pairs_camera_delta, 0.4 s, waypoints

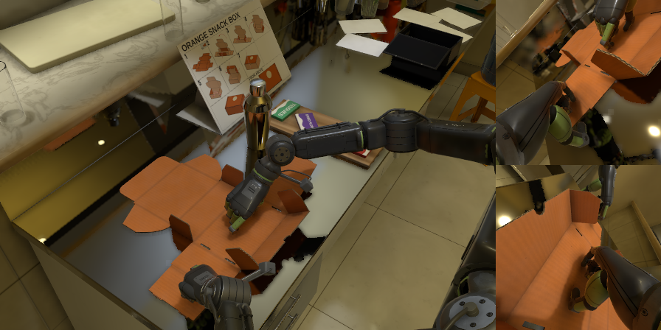R -13 150 1190, -20 62 76, -60 53 -60, 30, tips 14 16 107, 16 78 107, 6 44 74, -10 40 66, -22 39 60. L -88 295 1024, -4 68 73, 57 62 -54, 29, tips 16 -16 107, 16 -78 108, 6 -43 74, -10 -40 66, -21 -39 60. Base. Camera 911, -1 -74 -67

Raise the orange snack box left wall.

R: position x=+3 y=+16 z=+15 rotation rx=-0.5 ry=-0.1 rz=-0.5 grip=+6 thumb thumb_x=+0 thumb_y=-5 thumb_z=+4 index index_x=-1 index_y=+3 index_z=+1 middle middle_x=+0 middle_y=+1 middle_z=+1 ring ring_x=+0 ring_y=+0 ring_z=+0 little little_x=+0 little_y=+0 little_z=+0 | L: position x=-7 y=-1 z=+1 rotation rx=+0.1 ry=+0.4 rz=+0.4 grip=+1 thumb thumb_x=+0 thumb_y=+0 thumb_z=+1 index index_x=+0 index_y=+1 index_z=+0 middle middle_x=+0 middle_y=+0 middle_z=+0 ring ring_x=+0 ring_y=+0 ring_z=+0 little little_x=+1 little_y=+0 little_z=-1 | base forward=+0 left=+0 turn_left=+0.0
